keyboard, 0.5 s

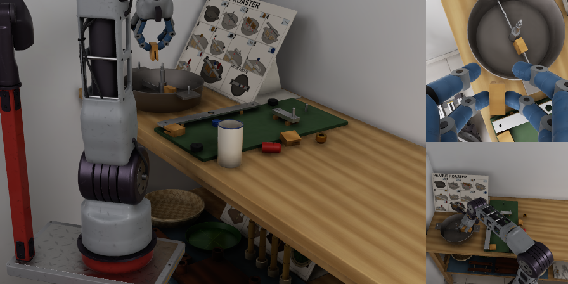R -151 449 1762, -10 91 40, 96 -2 27, 34, tips 18 -25 147, 18 25 146, -18 14 144, -18 -14 145. Camera 656, 1 38 92, 100 -2 0

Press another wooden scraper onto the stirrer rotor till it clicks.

> a25 f48 w113 q17
